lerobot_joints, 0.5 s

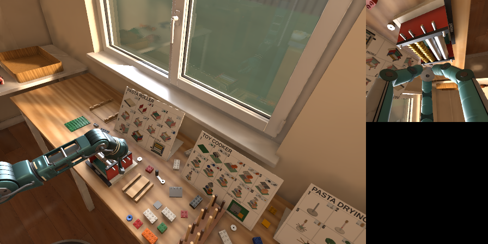R joints 10 2 95 7 -61 -126, 489 35 216, 25 59 -77, -65 69 32, 19, tips 0 -17 152, 16 9 152, -15 9 152. Torso joints 833. Base. Camera 181 -530 918, 63 43 -64, 63 -77 10
{"j1.pos": 9.7, "j2.pos": 2.0, "j3.pos": 95.5, "j4.pos": 7.1, "j5.pos": -60.9, "j6.pos": -126.0, "grip.pos": 13, "thumb_x.pos": 0.0, "thumb_y.pos": -17.5, "thumb_z.pos": 152.2, "index_x.pos": 16.3, "index_y.pos": 9.4, "index_z.pos": 152.1, "middle_x.pos": -15.0, "middle_y.pos": 8.7, "middle_z.pos": 152.0, "t1.pos": 833.2, "forward.pos": 0.0, "left.pos": 0.0, "turn_left.pos": 0.0}

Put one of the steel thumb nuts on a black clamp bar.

{"j1.pos": -3.9, "j2.pos": 1.9, "j3.pos": 93.1, "j4.pos": -2.7, "j5.pos": -55.7, "j6.pos": -159.8, "grip.pos": 3, "thumb_x.pos": 1.0, "thumb_y.pos": -7.4, "thumb_z.pos": 147.1, "index_x.pos": 2.4, "index_y.pos": -1.5, "index_z.pos": 143.4, "middle_x.pos": -3.0, "middle_y.pos": 3.6, "middle_z.pos": 146.0, "t1.pos": 833.2, "forward.pos": 0.0, "left.pos": 0.0, "turn_left.pos": 0.0}
